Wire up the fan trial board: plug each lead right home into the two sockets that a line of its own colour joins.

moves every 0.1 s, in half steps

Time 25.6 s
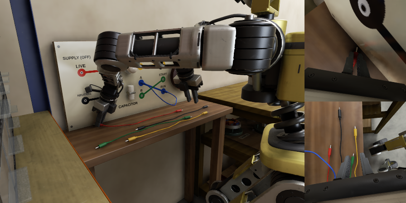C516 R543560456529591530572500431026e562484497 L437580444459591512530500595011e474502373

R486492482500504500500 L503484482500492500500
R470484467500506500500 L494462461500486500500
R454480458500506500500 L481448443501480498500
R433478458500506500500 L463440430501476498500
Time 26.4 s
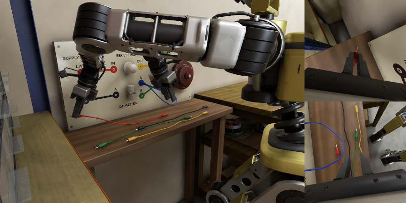C516 R514554446533590527565499424026e546485481 L422559418458591499497500600011e471490355

R402504515499506502500 L440444416500470500500e501476460
R401510523499508502500 L448448424500472500500
R403516528500508500500 L462454433499472502500
R415522529502506501500 L478466453497478501500
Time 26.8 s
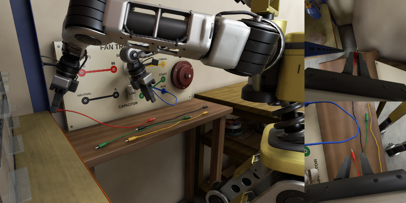C516 R494556450535590525560499420026e539491471 L413548403459590490477500597011e471486347

R430524526501506503500 L493478469498486499500
R453522520 L499490487500492500500
R475520514502502501500
hold
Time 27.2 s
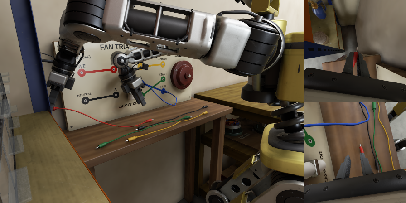C516 R485561454535590524558499418026e534497461 L412546400459591488472500596011e471484345

hold
R500502500
hold
hold
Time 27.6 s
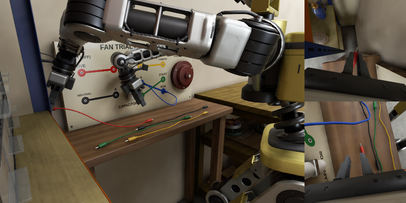C516 R485561454535591524558500418026e534498461 L412547400459590488472500596011e471484346

hold
R517522494
R532548489
R535562488
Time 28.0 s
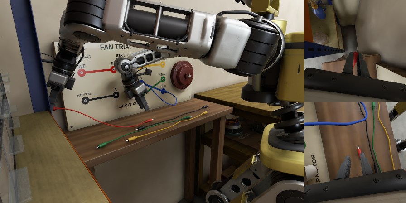C516 R490567452535591525558500419026e535499464 L412547400459590488472500596011e471484346

R527564491
R515556495
R505546498
R501532498
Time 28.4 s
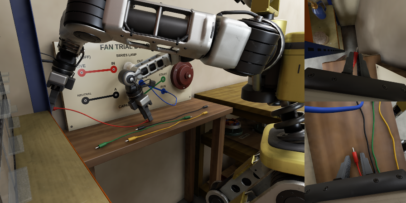C516 R492579451535591524558500418026e536505466 L412547400459591488472500596011e471484346

R500520500
R500510500
hold
R498502499499500502474
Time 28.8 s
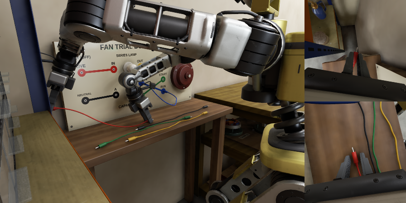C516 R493580451535590525558500418026e536506465 L412546400459590488472500596011e471484346

hold
hold
R499502502
L500500500
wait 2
R499496502500496500500 L501498503500506500500
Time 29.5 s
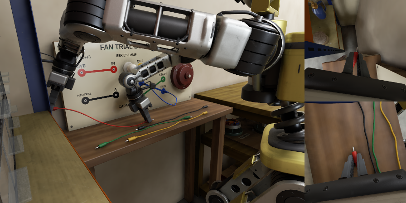C516 R492580451534591524558500418010e536506465 L412546400459590488472500596011e471484346

R500488500500492500500 L505494504498512499500
R499474497502484501500 L510488508498518499500
R495464496504476501500 L514484514498524499500
R491454496503468503500 L517482517498528499500
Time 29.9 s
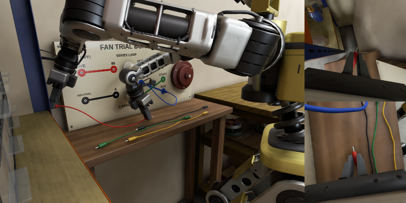C516 R492576451530591529567501426010e536502466 L414544402458591492485502599011e471483344

R487450495501464503500 L518480520498528499500
R484448496501464503500 L520478521500526500500
R483450495503464503500 L520478521498526499500
R480450496503462503500 L519478523498528499500
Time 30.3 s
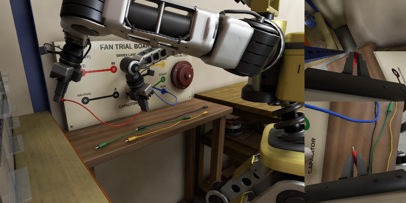C516 R489565450519591537584504446010e536494467 L418540406458591500505503600011e472481341

R477450498503462503500e505460498 L519478523498528499500
R477450498501464503500e507458498 L518478520498528499500
R477450498500464504500 L517478522497528501500
R477452499500464504500 L519478523499528502500
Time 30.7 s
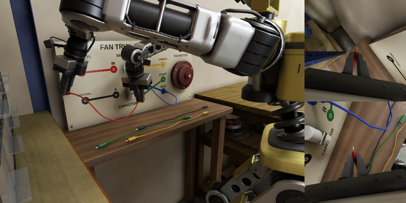C516 R484554449506591542596507471010e538486467 L422535410458591507526504597011e473480340

R477452499500464504500 L519478523499528502500
R477452499500462504500 L517478522498528499500
R476452501500462504500 L516478524498528499500
R475452503500464504500 L516478524497526501500
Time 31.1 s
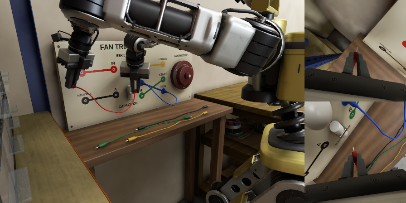C516 R479544449491590542599510499010e540480469 L426530415460591515545505589011e473478340

R475452503500464504500 L516480524497526501500
R473452504499464504500 L516480526500528500500
R474454505499464504500 L516478526500528500500
R473452509499462504500 L514480525499528502500e503490508
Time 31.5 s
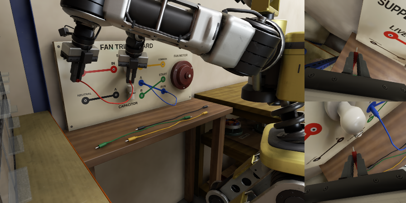C516 R473533450478590537596513525010e544475472 L429526421463590522562507578011e473478340

R475454509499462504500 L511480528497528501500
R478458513498464506500 L507482526497528501500
R482466514499466504500 L501488524499526502500
R487476510499472502500 L500494517499520502500
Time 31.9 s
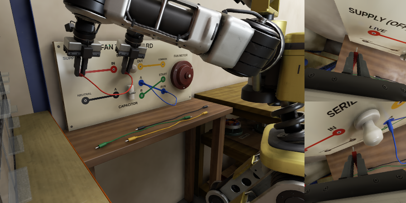C516 R469525453466590528585517550010e548473477 L431522426467590528577509564011e474477343

R491486507499480502500 L498498510500514500500
R497494503499490502500 L498498506
hold
hold
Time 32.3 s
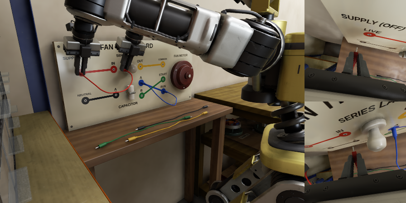C516 R467523454462589525580518557010e549473479 L431522428469590530581508559011e473477344

hold
R491502501 L505504510
R484502502 L511506521499500502500
R479502505 L512506530
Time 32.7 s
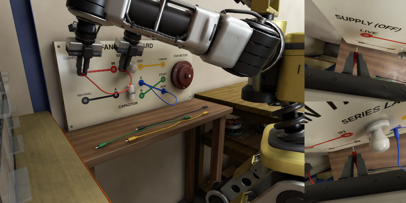C516 R465523454463589525580517557010e548474478 L432522431468590529581509559011e473477346

R478500506 L511504532
R481500510500498500500 L502504529
R484502513 L495502524
R485502516500500500500 L492500520
